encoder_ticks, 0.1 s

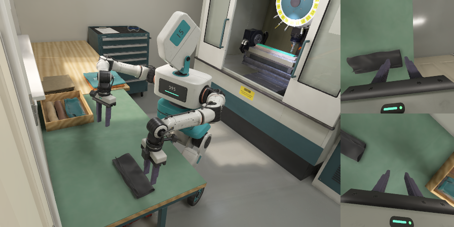R joints 111 35 -96 89 -78 94 50, 517 -184 122, 9 -2 -100, 4 -100 2, 53. L joints 105 23 -106 44 109 -91 -2, 630 247 90, 3 -6 -100, 37 93 -4, 53. Torso joints 228. Base. Camera 1191 687 837, -72 -47 -51, -59 80 8
3306,2452,950,3055,1155,3113,2617,53,3245,2308,847,2547,3289,1013,2022,53,228,0,0,2048

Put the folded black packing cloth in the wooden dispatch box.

3297,2363,944,2984,1178,3093,2721,53,3234,2289,846,2512,3288,1011,2009,53,228,0,0,2048
